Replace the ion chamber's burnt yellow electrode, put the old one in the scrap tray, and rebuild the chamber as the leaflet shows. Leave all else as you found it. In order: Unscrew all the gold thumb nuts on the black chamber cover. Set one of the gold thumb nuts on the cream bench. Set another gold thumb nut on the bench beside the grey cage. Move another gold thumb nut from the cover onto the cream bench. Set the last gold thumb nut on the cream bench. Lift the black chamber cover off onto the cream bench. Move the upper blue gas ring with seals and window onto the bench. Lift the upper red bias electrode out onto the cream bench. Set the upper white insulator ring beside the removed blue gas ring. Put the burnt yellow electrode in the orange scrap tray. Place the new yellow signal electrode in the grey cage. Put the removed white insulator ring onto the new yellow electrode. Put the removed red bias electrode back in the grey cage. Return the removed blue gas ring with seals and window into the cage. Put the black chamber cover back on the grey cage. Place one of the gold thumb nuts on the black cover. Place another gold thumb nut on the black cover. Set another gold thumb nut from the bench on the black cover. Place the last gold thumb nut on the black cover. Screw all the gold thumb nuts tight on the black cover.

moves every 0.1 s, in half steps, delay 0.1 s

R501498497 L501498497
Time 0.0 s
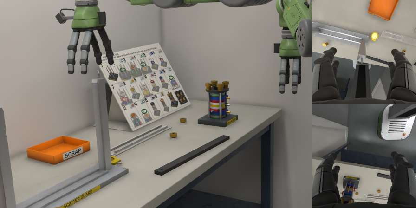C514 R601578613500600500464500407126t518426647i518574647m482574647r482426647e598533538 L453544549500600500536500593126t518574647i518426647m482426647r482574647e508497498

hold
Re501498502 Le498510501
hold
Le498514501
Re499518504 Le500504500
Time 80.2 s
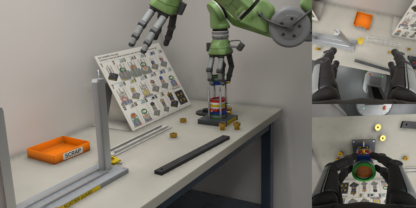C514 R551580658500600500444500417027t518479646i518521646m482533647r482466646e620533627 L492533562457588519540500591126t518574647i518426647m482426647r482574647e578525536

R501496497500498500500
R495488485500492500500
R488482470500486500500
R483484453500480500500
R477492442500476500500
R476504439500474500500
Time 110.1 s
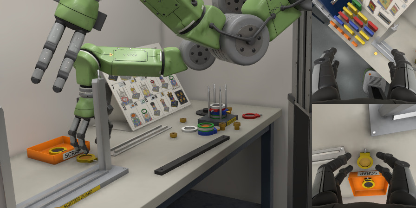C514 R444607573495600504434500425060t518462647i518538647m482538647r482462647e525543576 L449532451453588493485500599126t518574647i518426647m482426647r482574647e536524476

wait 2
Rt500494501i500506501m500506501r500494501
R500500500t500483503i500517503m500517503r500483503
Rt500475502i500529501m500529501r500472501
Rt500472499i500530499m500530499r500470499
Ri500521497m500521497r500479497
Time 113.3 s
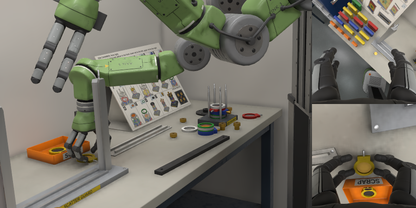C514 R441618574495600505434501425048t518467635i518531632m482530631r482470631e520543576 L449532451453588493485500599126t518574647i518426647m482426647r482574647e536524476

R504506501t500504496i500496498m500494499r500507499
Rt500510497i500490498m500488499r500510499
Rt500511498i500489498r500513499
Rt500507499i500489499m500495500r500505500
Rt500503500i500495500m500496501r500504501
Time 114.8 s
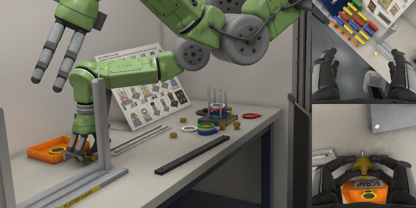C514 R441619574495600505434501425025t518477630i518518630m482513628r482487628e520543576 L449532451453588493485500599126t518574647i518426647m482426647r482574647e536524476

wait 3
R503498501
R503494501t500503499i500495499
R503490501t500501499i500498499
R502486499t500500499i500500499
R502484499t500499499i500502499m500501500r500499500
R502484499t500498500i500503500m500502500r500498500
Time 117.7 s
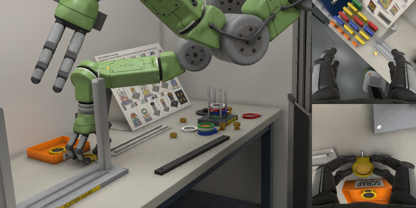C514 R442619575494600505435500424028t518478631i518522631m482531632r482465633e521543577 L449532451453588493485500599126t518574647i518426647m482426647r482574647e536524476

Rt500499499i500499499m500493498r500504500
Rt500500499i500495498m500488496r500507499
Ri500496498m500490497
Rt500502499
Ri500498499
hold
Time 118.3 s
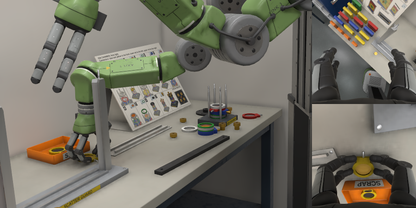C514 R442619575494600505435500424026t518478630i518520630m482530631r482466633e521543577 L449532451453588493485500599126t518574647i518426647m482426647r482574647e536524476

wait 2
R503482501500498500500
R503460501500494500500
R503434503500486500500r500507498
R509418508500476500500t500503499i500497499m500492497r500508498
R510408511500472500500i500496499m500491497r500509498
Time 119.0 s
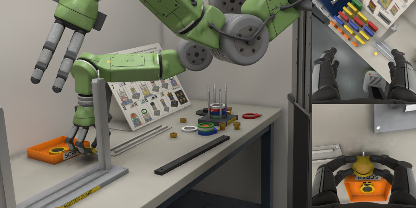C514 R442608575494600504441500419026t518478630i518519629m482529631r482466634e524543577 L449533451453588493485500599126t518574647i518426647m482426647r482574647e536524476

R513404513499470498500t500504498i500495498m500490496r500510497
R513404515499470498500
R514406517501470497500
R514408518501470497500
R514414518501472497500r500511497e497462505
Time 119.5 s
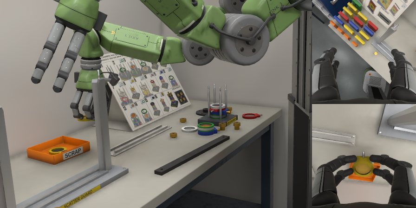C514 R446583579493600502466500406026t518478630i518519629m482528631r482466634e525537578 L449532451453588493485500599126t518574647i518426647m482426647r482574647e536524476

R514440517499478498500m500490497
R511470513499484498500
R507488508
R503496503502498499500
hold
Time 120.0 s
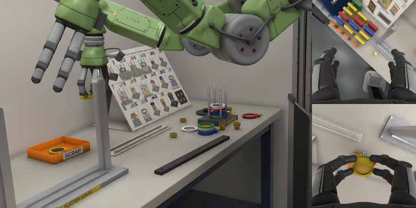C514 R448572582493600501481500402026t518478630i518519630m482529631r482466634e526533579 L449532451453588493485500599126t518574647i518426647m482426647r482574647e536524476

hold
hold
B496496494
B488489483
B479481470
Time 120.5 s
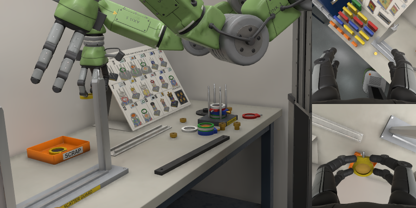C514 R449572584493600502480501402026t518478630i518520630m482529631r482466634e529533582 L448533453453588494487499599126t518574647i518426647m482426647r482574647e537524478

B471473459
B464467449
B458463442
B454460436
B452458433
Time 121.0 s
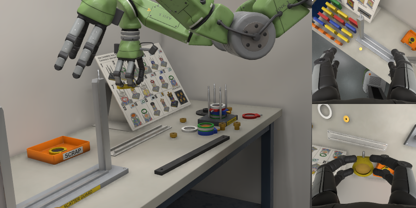C514 R482572621493600503462500407026t518478630i518520630m482529631r482466634e563533605 L458532493453588502505500600126t518574647i518426647m482426647r482574647e550524502

B452458432
B452458433
B455461437
B459464443
B465469451
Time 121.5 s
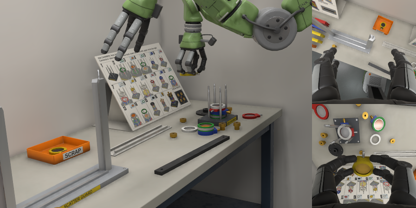C514 R535572659494600504440500420026t518478630i518520630m482529631r482466634e608533624 L480532541455588514529500596126t518574647i518426647m482426647r482574647e570524527

B473475461
B481482472
B490490484
hold
hold
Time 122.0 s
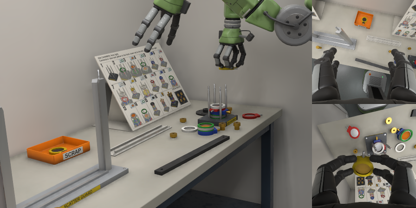C514 R563572672494600505432500427026t518478630i518520630m482529631r482466634e626533628 L494532560456588519540500592126t518574647i518426647m482426647r482574647e579524535

hold
hold
hold
hold
R495496485500494500500
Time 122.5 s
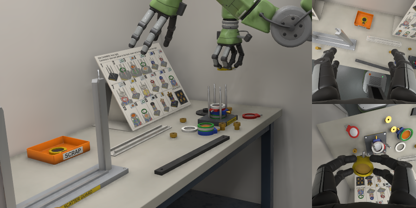C514 R561572672495600505432500427026t518478630i518520630m482529631r482466634e626533628 L492533560457588519540500592126t518574647i518426647m482426647r482574647e579524535

R481502466500488500500
R467518450500482500500
R462532441500476500500
R471534451499478503500
R486530471499484503500
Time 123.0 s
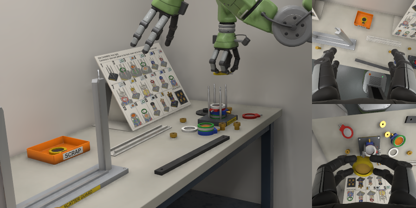C514 R554577661495600504444501417026t518478630i518520630m482529631r482466634e624535625 L492533560457588519540500592126t518574647i518426647m482426647r482574647e579524535

R498522488
R501514497
hold
hold
L500500500
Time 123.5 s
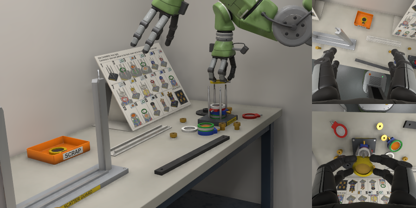C514 R552582658494600503448500415026t518478630i518520630m482529631r482466634e624537624 L493532560457588519540500592126t518574647i518426647m482426647r482574647e579524535

hold
R502500499
R501504497
R499508496
R499514498
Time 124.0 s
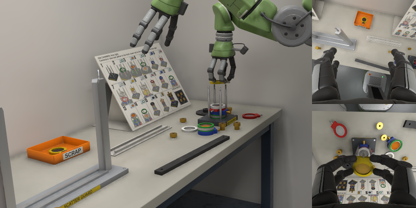C514 R552582658494600503448500415026t518478630i518520630m482529631r482466634e624537624 L493533560457588519540500592126t518574647i518426647m482426647r482574647e579524535

R502520499
R502532499
R502546499
R502552499
R502554499
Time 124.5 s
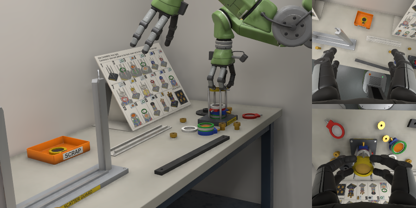C514 R552592658494600503448500415026t518478630i518520630m482529631r482466634e625540624 L492533560457588519540500592126t518574647i518426647m482426647r482574647e579524535

R502550499
R502540499
R504524499
R504510499i500497499m500493498r500509497
Rt500501499i500499499m500497499r500503499
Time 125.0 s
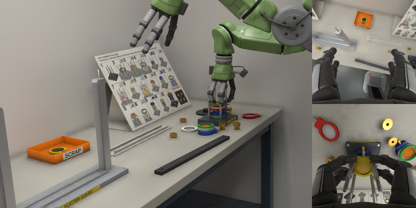C514 R552602658494600504448500415026t518478630i518520630m482529631r482466634e626542624 L493533560457588519540500592126t518574647i518426647m482426647r482574647e579524535

R502498499t500499500i500501500m500501500r500500501
Rt500498500i500501500m500501500r500498503
Rt500497500i500502500m500502500r500497504
Rt500497500i500503500m500503500r500497505
Rt500494501i500508500m500506504r500494508
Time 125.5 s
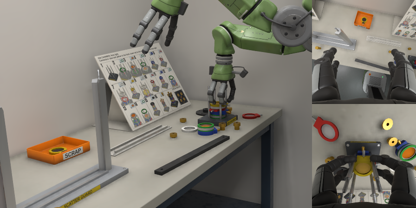C514 R551602658494600504448500415029t518476630i518521630m482530631r482463636e626542624 L492533560457588519540500592126t518574647i518426647m482426647r482574647e579524535

Rt500491505i500513505r500494509
Rm500503503r500496506
Rt500495503r500501500
Ri500503501r500503496
R502488499t500499500r500504494
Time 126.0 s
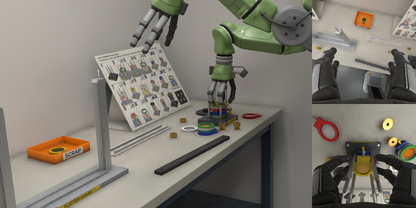C514 R552602658494600503448500415052t518467635i518534635m482535635r482458644e626542624 L493533560457588519540500592126t518574647i518426647m482426647r482574647e579524535

R502468499t500499500r500504494
R502442499r500504494
R502418499r500503495
R499402498499500498500
R494398494
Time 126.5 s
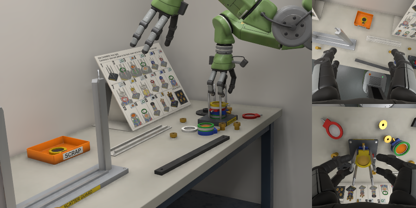C514 R552588658493600504448500415053t518465635i518535635m482535635r482465635e624538624 L493533560457588519540500592126t518574647i518426647m482426647r482574647e579524535

R475412483499500496500i500499500m500498500r500501500
R451438467t500503500i500494498m500494498r500505499
R433474457499500496500t500501500i500499500m500499500r500501500
R426514453497500497500t500502500i500496499m500496499r500504499
R430546453497500497500t500499499i500503500m500503500r500498499
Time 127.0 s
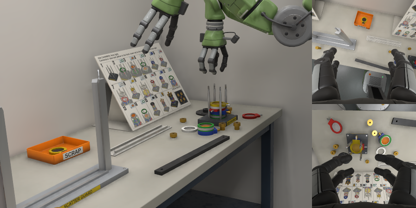C514 R540572650496600503448501415049t518467635i518532634m482532634r482468634e611531625 L493532560457588519540500592126t518574647i518426647m482426647r482574647e579524535

R438564457m500502499
R448576462498500501500t500499499
R457582470498500501500
R465588476498500501500
R475594481498500501500
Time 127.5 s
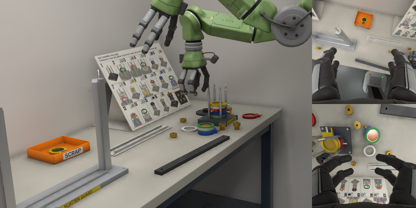C514 R524592640500600501448501414052t518466633i518534634m482534633r482466633e599532624 L492533560457588519540500592126t518574647i518426647m482426647r482574647e579524535

R484586489
R492566494499502503500
R499542496
R502522499499500503500
R503508501
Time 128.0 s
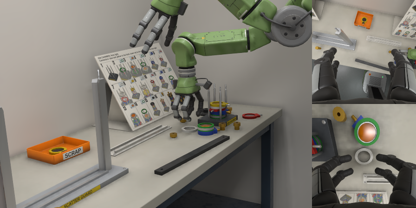C514 R520610638501600500448501415052t518466633i518534634m482534633r482466633e594531624 L492533560457588519540500592126t518574647i518426647m482426647r482574647e579524535

hold
hold
hold
R502516499
R502532499
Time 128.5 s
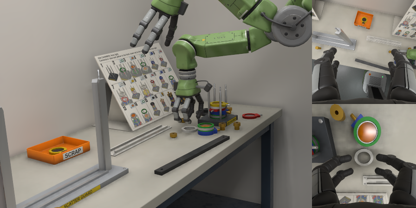C514 R520611638500600500448500415052t518466633i518534634m482534633r482466633e594531624 L492533560457588519540500592126t518574647i518426647m482426647r482574647e579524535

R503540501
R503536501501500502500t500503497i500497497m500497497r500503497
R503524501t500509497i500492497m500492497r500508497
R503512501t500512498i500488498m500488498r500512498
R504506499i500489499m500489499r500511499
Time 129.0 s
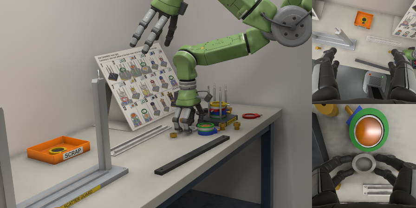C514 R520620638500600500448500415043t518471631i518530631m482530631r482470631e591530625 L492533560457588519540500592126t518574647i518426647m482426647r482574647e579524535

R504506499t500496501i500499499m500499499r500500499
Rt500498499i500495497m500496497r500503497
R504508501t500501499i500493497m500494497r500506497
Ri500494498r500506498
Rm500495499
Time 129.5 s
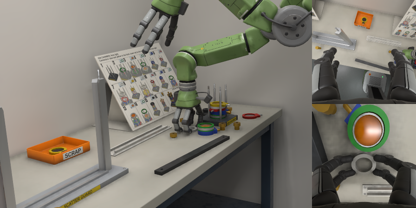C514 R520620638500600500448500415042t518470631i518528630m482527630r482472630e591530625 L492533560457588519540500592126t518574647i518426647m482426647r482574647e579524535

R506502500
R506484500500498500500
R506460500500494500500
R506428504500482500500
R513408506500470500500
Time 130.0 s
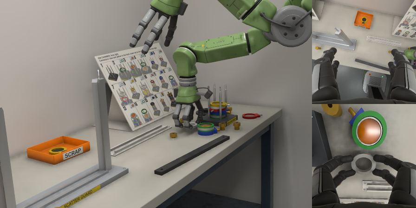C514 R520612639500600500453500411042t518470632i518528630m482527630r482472631e595532624 L492533560457588519540500592126t518574647i518426647m482426647r482574647e579524535

R518398511500466500500
R525400517499466498500
R532406527499464498500
R543416536499464498500e525484511
R557432546499464498500
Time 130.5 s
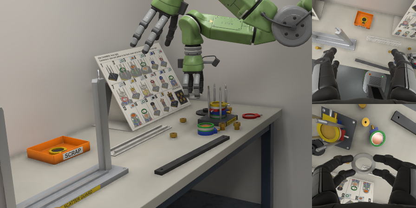C514 R528586644498600500485500401042t518470632i518527630m482527630r482472631e603532625 L492533560457588519540500592126t518574647i518426647m482426647r482574647e579524535

R569448555501464497500
R574472560501466497500
R574494560499466496500
R560512548499472496500
R540522531501480497500
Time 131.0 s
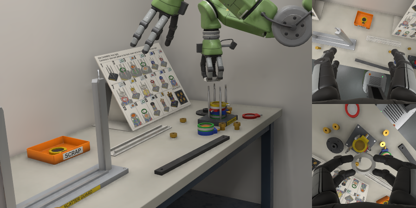C514 R546581659499600499516499401042t518470632i518527630m482527630r482472631e615532628 L493532560457588519540500592126t518574647i518426647m482426647r482574647e579524535

R520522515
R505514503
R502506499
hold
hold
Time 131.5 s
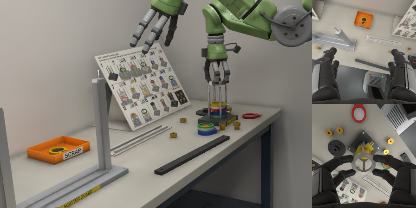C514 R548584661500600500520500402042t518470632i518527630m482527630r482472631e617533628 L492533560457588519540500592126t518574647i518426647m482426647r482574647e579524535

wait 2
R502500499
R502504499
R502510499
R504516499
R504528499
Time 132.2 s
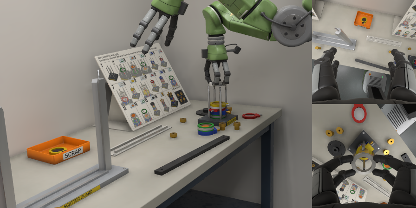C514 R548586661500600500520500402042t518470632i518527630m482527630r482472631e617534628 L492533560457588519540500592126t518574647i518426647m482426647r482574647e579524535

R502540499
R502548499
R502550499t500503499i500496499m500497500
R502544499
R502534499
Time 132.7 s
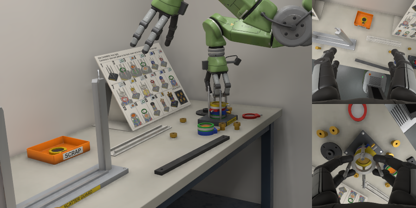C514 R548598661500600500520500402041t518470632i518528631m482527630r482472631e618537628 L493533560457588519540500592126t518574647i518426647m482426647r482574647e579524535

R502520499
R502506499501498502500t500502499i500496499r500504499
R502496499t500501500i500499500m500499500r500502500
R502490499t500499500i500501500m500501500r500499500
Rt500498500r500498500
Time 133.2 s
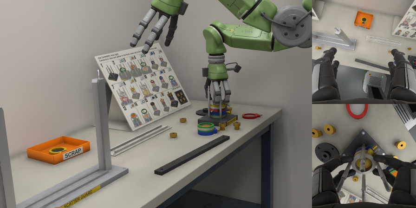C514 R548601661500600500520500402042t518470631i518528631m482528631r482472631e618538628 L493533560457588519540500592126t518574647i518426647m482426647r482574647e579524535

Rt500497500i500502500m500502500r500497500
Rt500497500i500503500m500503500r500497500
Rt500496502i500505502m500505502r500496502
R504496499t500498502
R504480499m500503502
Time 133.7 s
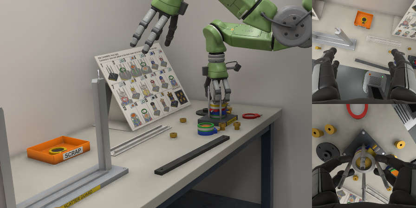C514 R548601661500600500520500402051t518466633i518532632m482532632r482468632e618538627 L492533560457588519540500592126t518574647i518426647m482426647r482574647e579524535

R502458499r500499501
R502432499
R503414501
R507406502
R514408504498500501500t500501499m500500499r500501499
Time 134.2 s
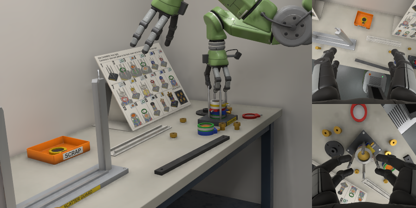C514 R548585661499600500520501402052t518466634i518534633m482534633r482466633e618533628 L493533560457588519540500592126t518574647i518426647m482426647r482574647e579524535

R539432510
R563466519498500501500
R575512522499500503500
R575548522
R569568519500500500500
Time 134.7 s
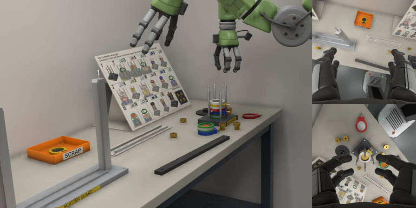C514 R562576665496600499520500402051t518467633i518534633m482534632r482467632e629534625 L493533560457588519540500592126t518574647i518426647m482426647r482574647e579524535

R563574519501500502500
R558578517
R556578515499502503500
R553578514
R548578512501500504500
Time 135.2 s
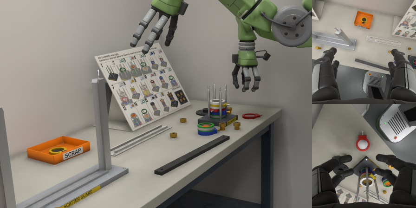C514 R578597670495600498520499402051t518467633i518534633m482534632r482467632e640541620 L492533560457588519540500592126t518574647i518426647m482426647r482574647e579524535

R535562510
R523544505
R511526503
R504512501
hold
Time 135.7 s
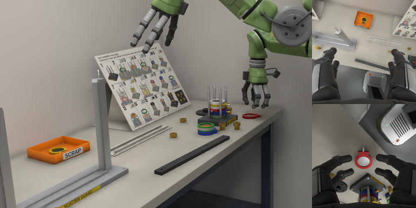C514 R584610672493600499520500402051t518467633i518534633m482534632r482467632e642544617 L493532560457588519540500592126t518574647i518426647m482426647r482574647e579524535

R501500497
hold
hold
R500514500
R498532501500502500500
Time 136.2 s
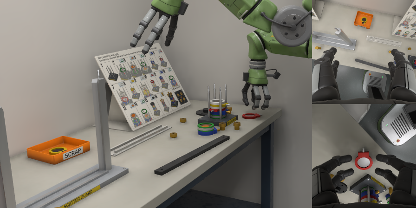C514 R584611672493600499520500402051t518467633i518534633m482534632r482467632e642544617 L493532560457588519540500592126t518574647i518426647m482426647r482574647e579524535

R497538499
R500534500501502502500
R501520497
R502504499
hold
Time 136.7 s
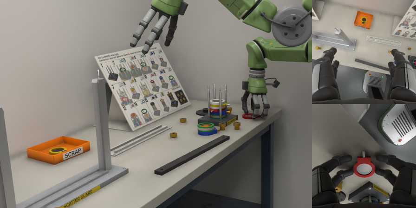C514 R584619672493600499519500402051t518467633i518534633m482534632r482467632e642545618 L492533560457588519540500592126t518574647i518426647m482426647r482574647e579524535

Rt500502498i500497498m500496498
Rt500508498i500491498m500491498
R500502500t500511499i500488498m500487499
Ri500490499m500501500
Rt500507500
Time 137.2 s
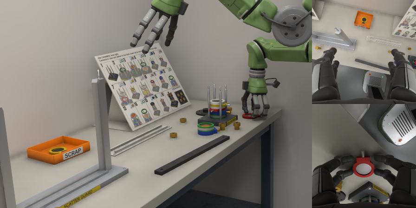C514 R584619671493600499519500402034t518475631i518525631m482529631r482465632e642545618 L493532560457588519540500592126t518574647i518426647m482426647r482574647e579524535

R502502499t500500499i500495500
Rt500499499i500498499m500494499r500504500
Rt500500498i500496497m500489497r500507498
Rt500502499m500491498r500507499
hold
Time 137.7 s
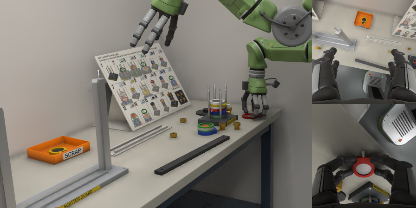C514 R584619671493600499519500402027t518477630i518520629m482530631r482467632e642545618 L493533560457588519540500592126t518574647i518426647m482426647r482574647e579524535

Ri500498500
hold
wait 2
R502482499500496500500i500498499
R502456499500492500500
R497428499500480500500t500502499i500497499m500492497r500507498
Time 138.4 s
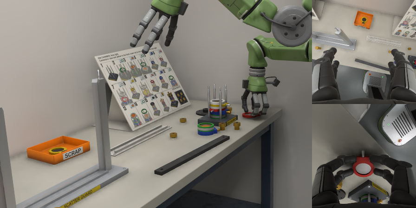C514 R584614672493600499521501402026t518477630i518519629m482530631r482467633e642544618 L492533560457588519540500592126t518574647i518426647m482426647r482574647e579524535

R492410496499470498500m500491497r500509498
R484402497499464498500t500503498i500496498m500490497r500510497e485470513
R475404495498462501500t500504498i500495498r500511497
R463408491498462501500m500490496
R450416489499462498500
